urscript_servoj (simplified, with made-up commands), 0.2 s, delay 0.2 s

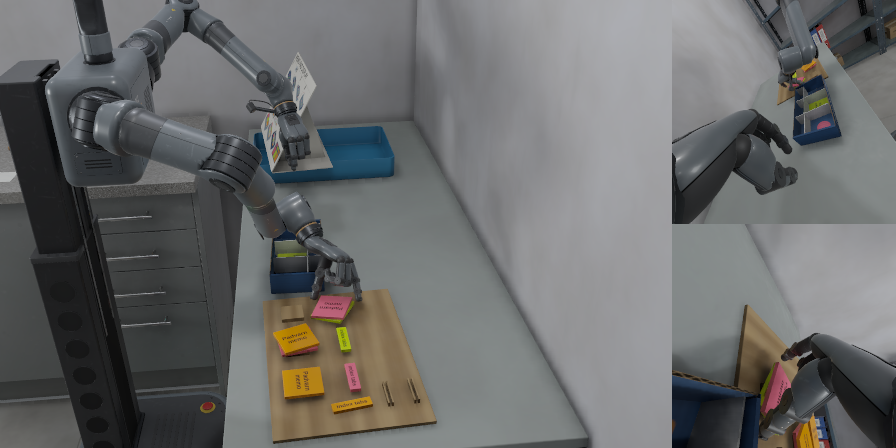R joints 74 44 -116 101 36 -93 115, 539 -241 43, -9 -54 -83, 87 -44 20, 62, tips 17 -7 124, 28 99 125, 6 44 75, -13 40 66. L joints 86 96 -106 126 126 -27 -51, 464 232 171, 4 -8 -100, -38 92 -8, 10, tips 17 -28 124, 25 -65 125, 6 -44 75, -13 -40 67. Torso joints 767. Base. Camera 454 -1511 909, 6 88 -47, 100 -9 -3
right: servoj([1.2896, 0.7602, -2.0332, 1.7689, 0.6331, -1.6265, 2.0157])
right: rq_move(90)
right: set_thumb([0.017, -0.007, 0.124])
right: set_index([0.028, 0.099, 0.125])
right: set_middle([0.006, 0.044, 0.075])
right: set_ring([-0.013, 0.040, 0.066])
left: servoj([1.4958, 1.6834, -1.8437, 2.1978, 2.1952, -0.4741, -0.8849])
left: rq_move(230)
left: set_thumb([0.017, -0.028, 0.124])
left: set_index([0.025, -0.065, 0.125])
left: set_middle([0.006, -0.044, 0.075])
left: set_ring([-0.013, -0.040, 0.067])
set_torso([0.767])
set_base([0.000, 0.000, 0.0000])

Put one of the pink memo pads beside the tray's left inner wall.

right: servoj([1.2844, 0.7445, -2.0458, 1.7493, 0.6320, -1.6130, 2.0268])
right: rq_move(91)
right: set_middle([0.006, 0.044, 0.074])
left: servoj([1.4921, 1.6795, -1.8454, 2.1955, 2.1953, -0.4695, -0.8879])
left: rq_move(229)
left: set_index([0.025, -0.064, 0.125])
left: set_middle([0.006, -0.044, 0.076])
left: set_ring([-0.013, -0.041, 0.067])
set_torso([0.769])
